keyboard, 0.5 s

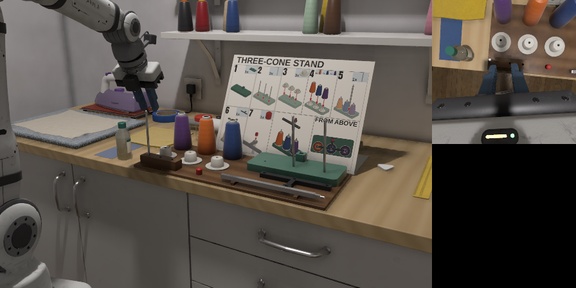R -176 241 1079, 16 90 41, 93 0 -37, 24. Camera 421, 0 31 95, 100 1 0

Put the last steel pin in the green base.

> a17 f3 w8 q1
